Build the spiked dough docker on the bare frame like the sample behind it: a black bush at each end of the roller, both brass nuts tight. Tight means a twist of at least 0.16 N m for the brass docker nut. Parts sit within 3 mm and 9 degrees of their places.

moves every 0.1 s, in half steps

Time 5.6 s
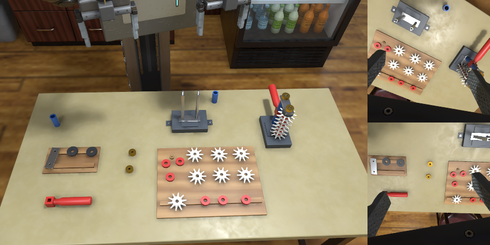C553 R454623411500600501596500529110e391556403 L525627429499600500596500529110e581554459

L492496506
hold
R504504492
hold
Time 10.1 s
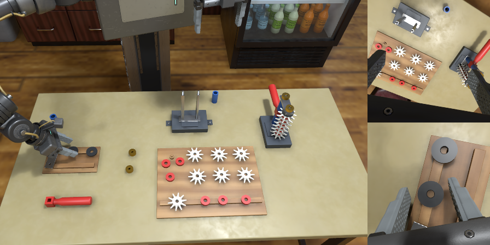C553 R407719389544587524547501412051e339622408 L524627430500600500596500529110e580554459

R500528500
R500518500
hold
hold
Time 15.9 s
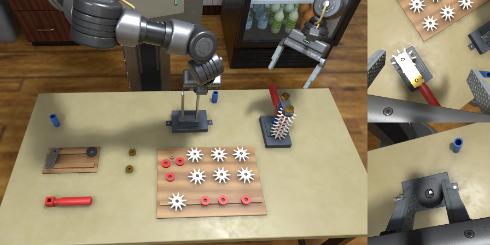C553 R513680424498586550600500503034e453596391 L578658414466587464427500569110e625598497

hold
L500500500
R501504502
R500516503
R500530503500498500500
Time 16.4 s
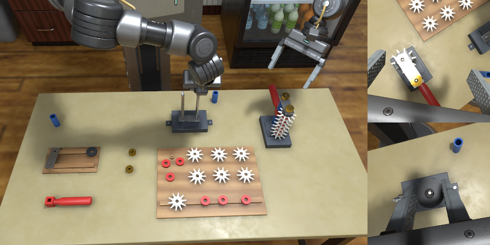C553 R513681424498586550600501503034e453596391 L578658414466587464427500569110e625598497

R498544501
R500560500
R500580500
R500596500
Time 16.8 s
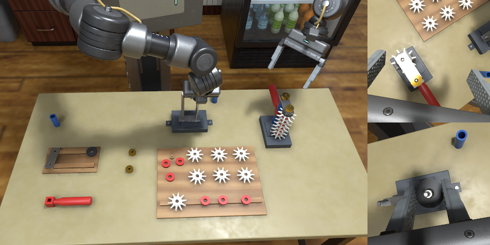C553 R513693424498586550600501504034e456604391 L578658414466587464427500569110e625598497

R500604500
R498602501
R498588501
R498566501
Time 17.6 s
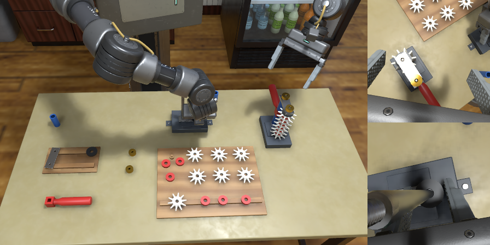C553 R513718424498586550600500504048e460622393 L578658414466587464427500569110e625598497

hold
hold
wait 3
R500474500 L486512488500500500460
R500446500 L472526471500502500500
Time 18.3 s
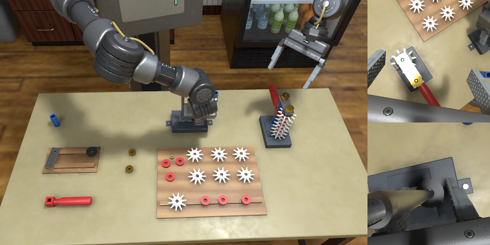C553 R513717425498586550600501504047e460621392 L577659413466587464427500569106e625598496

R499412498 L453544452500504500500
R497394500 L443554438500504500500
R500382500 L437560432500504500500e474506405
R500382500 L437560432500506500500e467508403
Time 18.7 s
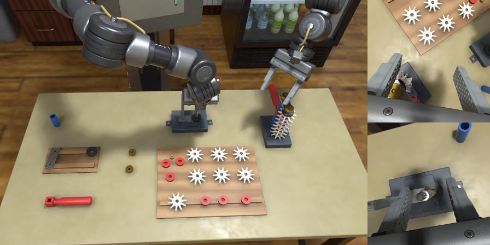C553 R513697424498587550600500503047e456606391 L567669402465587465429499571070e621599480

R493386497502504499500 L437560432
R484398492502508499500 L437562432498506501500
R469430478501520502500 L435562433497506500500
R455460468501532502500 L437562432499506498500
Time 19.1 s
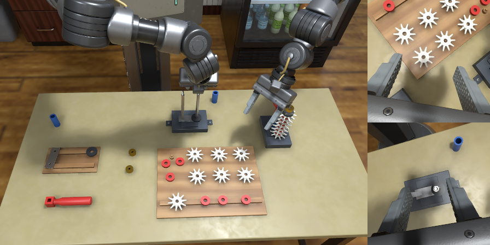C553 R510677422502587550600500497047e447594389 L554682388463587467433499574070e613604461

R446480462501540502500 L437564432500504500500
R444488459500542500500 L437566432498504501500
R444490459500542500500 L440570437498504501500
R445492461500540500500 L445572441497506500500
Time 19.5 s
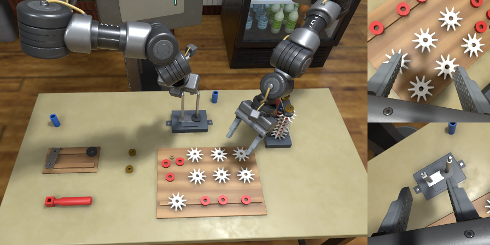C553 R499673414516587547595500468047e426595382 L541695375462587468435499576070e602613444

R446492462500540500500 L450578444499506498500e437550437
R445494461500542500500 L456582453499504498500e440552447
R443496462502542499500 L470574468500502500500e454546464
R443496462502540499500 L486560483
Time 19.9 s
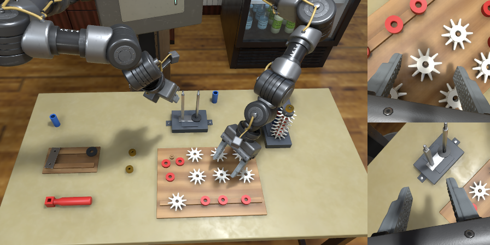C553 R488672406529587541582500442047e406597380 L532711365461587470438499578070e590623434

R446496462501540502500 L497534495
R448494461500540503500 L500512500497500500500
R445496461500542500500
R443498462500542500500e415502519
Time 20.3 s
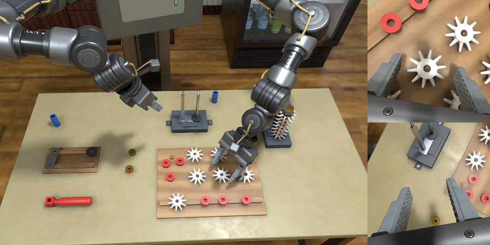C553 R477671399539587531562500421047e388599382 L532716365461587469438500578070e589626433

R442498460500542500500 L499498498
R445498461500540500500
R445498461500540500500
R445498461500540500500
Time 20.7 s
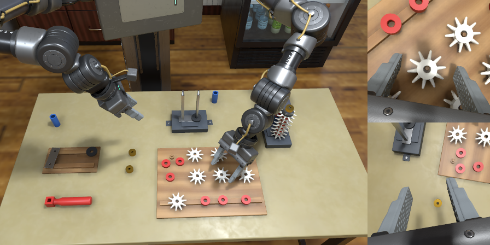C553 R466671391547586519537500407047e372600387 L532716365461587469438500578070e589626433

R445496461498542501500
R445498461500542503500
R445498461501540502500
R445498461500540500500
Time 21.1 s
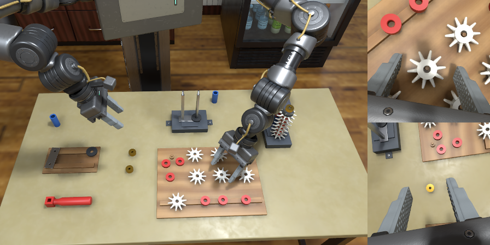C553 R454671383550587505508501400047e360602393 L532715365461587469438500578070e589626433

R445496461500542500500
R445496461500540500500e456498531
R447498464498532501500
R455498468498522501500
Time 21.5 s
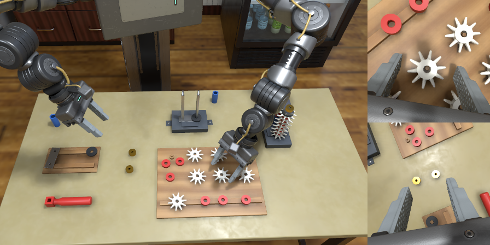C553 R443670375549586491482500402047e350603399 L532715365461587469438500578070e589626433

R472500481
hold
R499500498
hold
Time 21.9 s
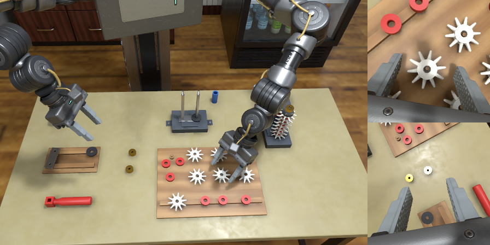C553 R439670372549587489477500403047e348603401 L532716365461587469438500578070e589626433

hold
hold
L500518503500502500500
L500534503
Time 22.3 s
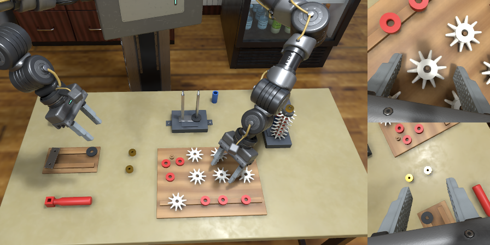C553 R439670372549587489477500403047e348603401 L532718365461587469438500579070e589626433

L500540503
L501530502
L501518502
L500508500
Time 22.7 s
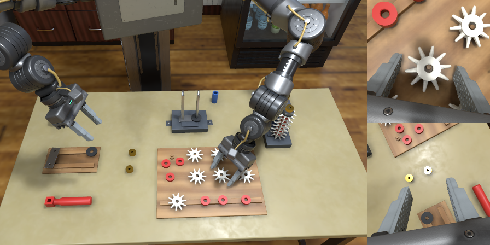C553 R439670372549587489477500403047e348603401 L532723365461587469439500579070e588631433

hold
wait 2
L500498500500500500460
L500498500500500500460
L500500500500500500460
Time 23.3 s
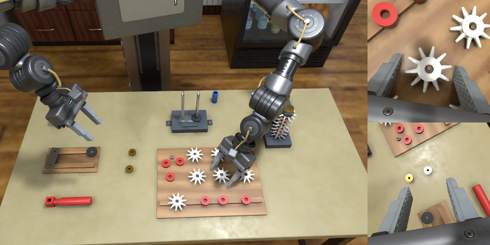C553 R439670372549587489477500403047e348603401 L532723365461587469439500579063e587631432

L500500500500500500460
L501500502500500500490
L501500502500500500490
L500500500500500500490
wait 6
L501502502
hold
hold
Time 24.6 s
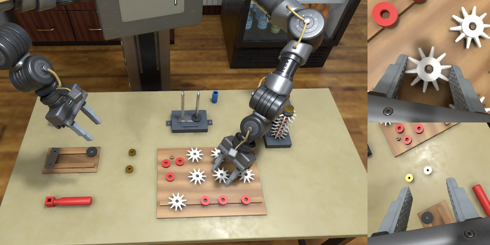C553 R439670372549587489477500403047e348603401 L532723365461587469439500579056e588631433

L501478502
L501452504
L495420513500510500500
L489408533500520500500
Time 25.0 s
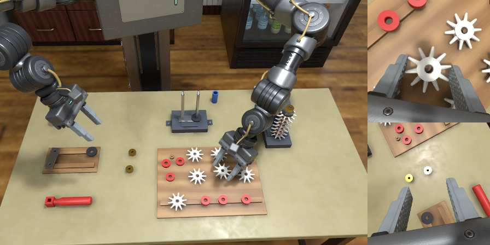C553 R440670372549587489477500403047e348603401 L532715366460587470440500580056e590625434

L481406553501526502500
L476414569501528502500
L471424583501530502500
L469432591502530499500
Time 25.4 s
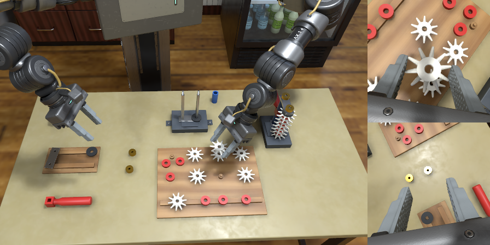C553 R440670372549587489477500403047e348603401 L527697379455586478456500590056e596613439

L468440597502530499500
L467444598500530500500e520450528
L465448602501530502500
L466450603503530500500
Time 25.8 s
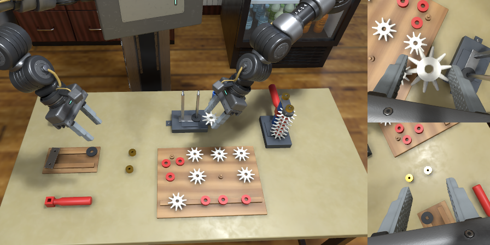C553 R439670372549587489477500403047e348603401 L521686398452587487475501597056e600603444

L466454603503530500500
L466460600501528502500
L470482588501524502500
L476502566500516500500
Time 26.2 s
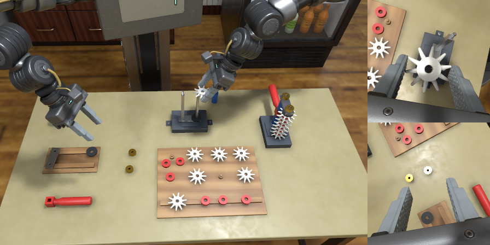C553 R439670372549587489477500403047e348603401 L514678418450586496493500600056e602598448

L486514539502508499500
L495514513
Le498500497
hold
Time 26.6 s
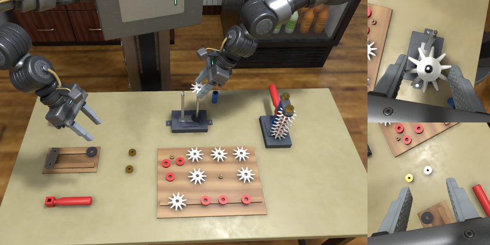C553 R439670372549587489477500403047e348603401 L513681423450587499496500600056e602600447

hold
hold
L498510501
L498524501
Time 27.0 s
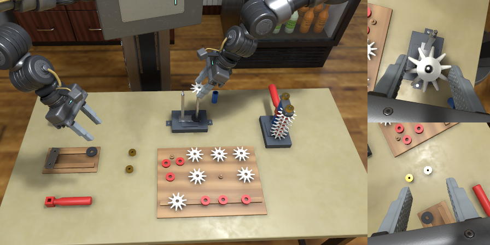C553 R439670372549587489477500403047e348603401 L513681423450587498496500600056e602600446

L498540501
L498552501
L501570502
L501584502e495562486
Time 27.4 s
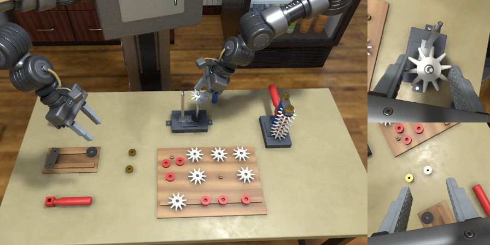C553 R439670372549587489477500403047e348603401 L513692423450587499497499600056e601608444

L500598500498500501500e496572488
L500602500e492576489
L501594502
L501576502
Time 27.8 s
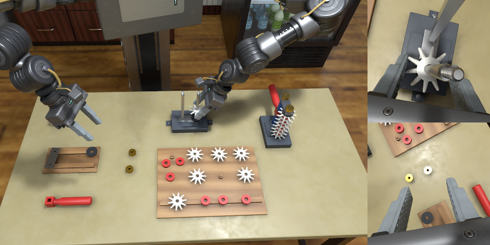C553 R439670372549587489477500403047e348603401 L513711423450587499497500600056e600623442

L501548502
L500524500500500500514
L500508500500500500510
hold
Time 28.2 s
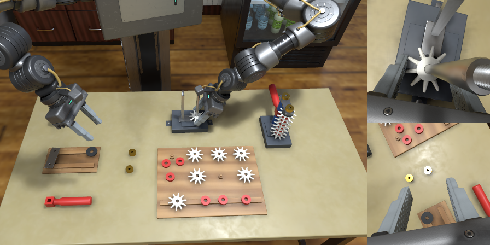C553 R439670372549587489477500403047e348603401 L513718423450586499497500600060e599628442

hold
hold
hold
L500476500
L500450500
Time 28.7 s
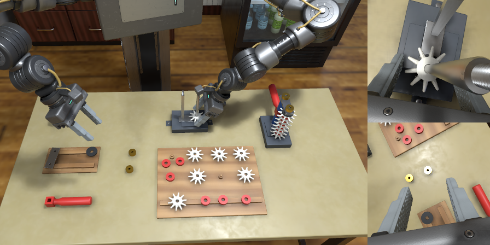C553 R440670372549587489477500403047e348603401 L513717423450586499497500600066e599627442

L500418500
L498398501e503418505
L499388498
L497388492500502500500
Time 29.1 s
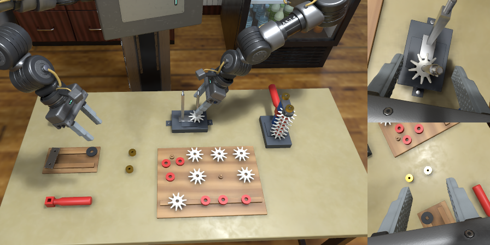C553 R440670372549587489477500403047e348603401 L513698423450586498496500600066e601612443

L492392479
L485404459502504499477
L476438431502504499500e459448473
L468474410500504500500
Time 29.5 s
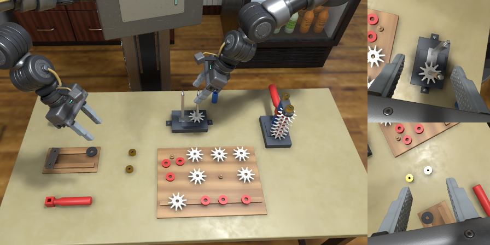C553 R440670373549587489477500403047e348603401 L510679415450587499499500600056e597598442

L463514401
L465540402500502500500
L468560410500502500500
L471570418498502501500
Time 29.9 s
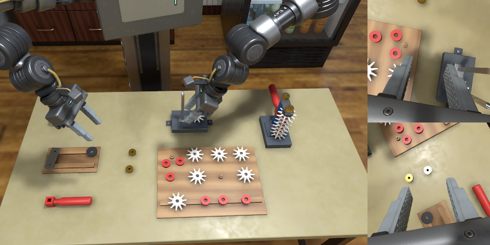C553 R439670372549587489477500403047e348603401 L503685395450587501501499600043e584603431

L474582425498502501500
L478592435
L484600450499502498500
L488602462497502500500
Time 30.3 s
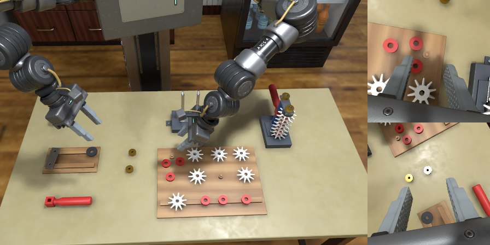C553 R439670372549587489477500403047e348603401 L498702382450587502502499600043e572615423

L493590480497502500500
L497572492
L500540500
hold
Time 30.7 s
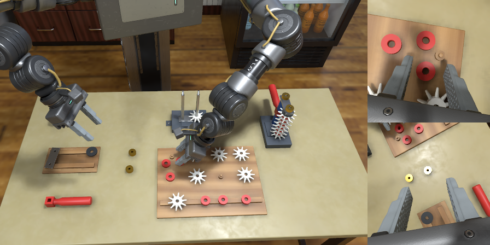C553 R440670372549587489477500403047e348603401 L496717379450587502504500600043e567625421

L503502500
L502502499500500500500
hold
L500500500
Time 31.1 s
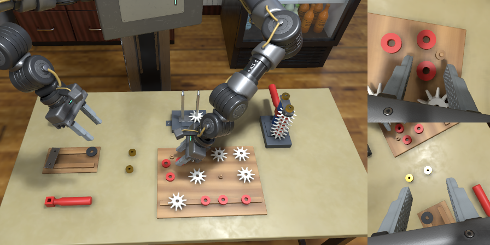C553 R439670372549587489477500403047e348603401 L497717379450587502504500600043e567626421

L501508502
L501522502
L500532500
L500530500
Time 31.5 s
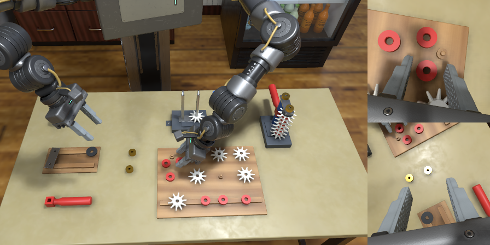C553 R439670372549587489477500403047e348603401 L497721379450587502504500600043e566628421

L498520501
L498510501
hold
hold
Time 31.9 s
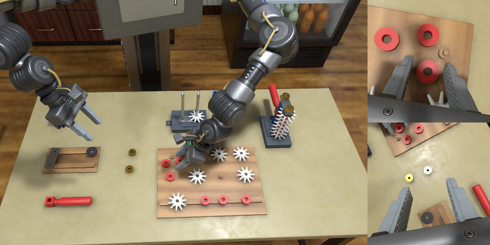C553 R439670372549587489477500403047e348603401 L497724379450587502503500600043e566630421

L500500500500500500460
L500500500500500500460
L500500500500500500460
L501500502500500500460
L501500502500500500470
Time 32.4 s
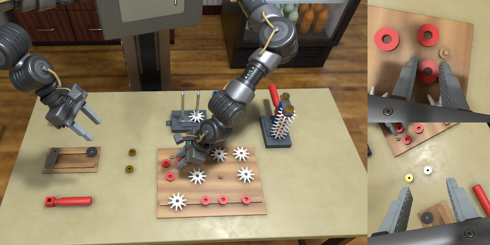C553 R439670372549587489477500403047e348603401 L497724379450587502503500600029e566630421

hold
hold
hold
L500474500
L501448502
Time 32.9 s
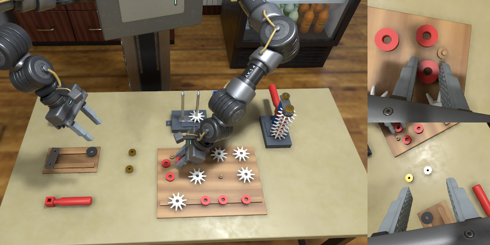C553 R439670372549587489477500403047e348603401 L497721379450587502503500600029e566629421

L505416511500502500500
L509404530e538424512
L517398547500504500500
L521406564
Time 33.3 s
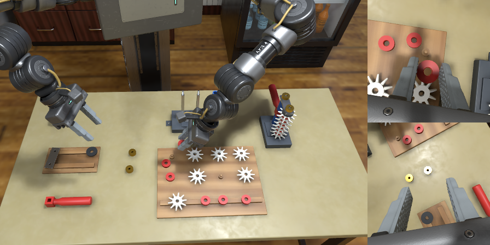C553 R439670372549587489477500403047e348603401 L499702386450587502505501600029e573615424

L526414575501504502500
L528422583501504502500
L530428589503504500500
L532434593503504500500
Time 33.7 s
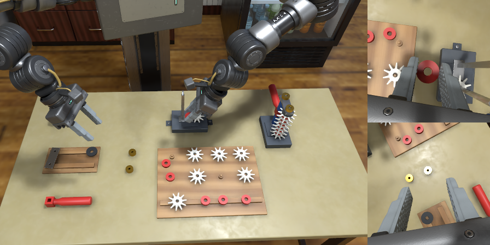C553 R440670372549587489477500403047e348603401 L505686403450587503507501600029e586604432

L531438596503504500500
L530446594502504499500
L527468582500504500500
L523494563e533490536
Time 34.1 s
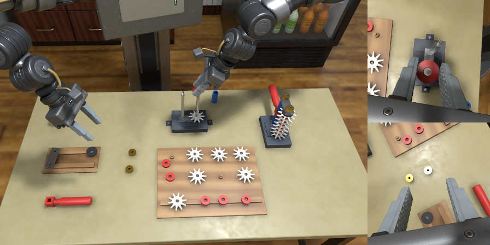C553 R439670372549587489477500403047e348603401 L511678420450587504509501600029e598597443

L513510535503502500500
L505510514
L498506501
hold
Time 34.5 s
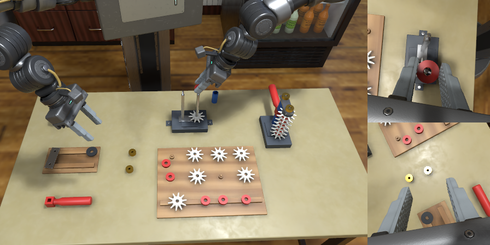C553 R439670372549587489477500403047e348603401 L512679423450587505510500600029e600597445

hold
L501500502
hold
hold
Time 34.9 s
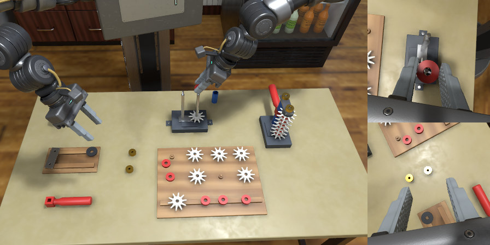C553 R440670372549587489477500403047e348603401 L512679423450587505510500600029e600597445

L500512500
L500524500
L500540500
L500550500
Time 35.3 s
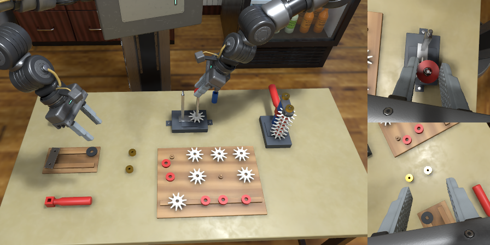C553 R439670372549587489477500403047e348603401 L512685423450587505510500600029e599601444

L500566500
L500578500
L501590502e494562485
L501592502
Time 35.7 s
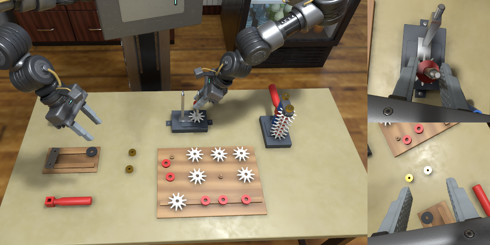C553 R440670372549587489477500403047e348603401 L512701423450586506510499599029e599612441

L500584500
L500568500
L500544500
L500522500498500501514
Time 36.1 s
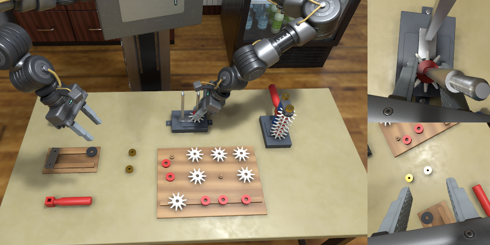C553 R440670372549587489477500403047e348603401 L512714423450586505510500599029e597623439

L500508500500500500510
hold
hold
hold
hold
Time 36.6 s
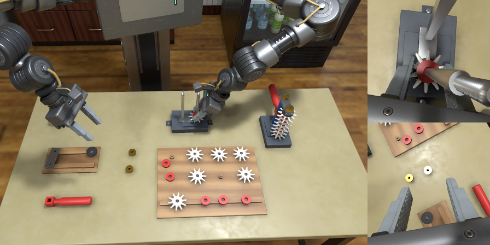C553 R439670372549587489477500403047e348603401 L512714423450586506510499599039e597624439

L501476502
L500448500
L502418499500496500500
L500400497500494500500e509420513
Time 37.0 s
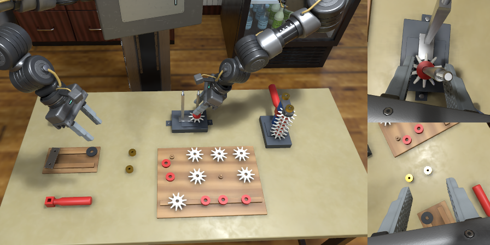C553 R439670372549587489477500403047e348603401 L512703423450586504508500600039e598617441

L504390492500492500500
L508390484500492500531
L518402467500492500500
L528424446500492500500
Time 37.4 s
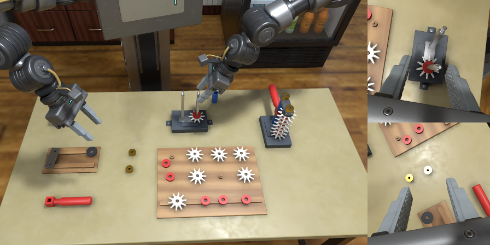C553 R439670372549587489477500403047e348603401 L514682418450587501503500600054e601601445

L536474427500492500500
L539528420500492500500
L539566423500492500500e489540478
L538580429500492500500e488546477
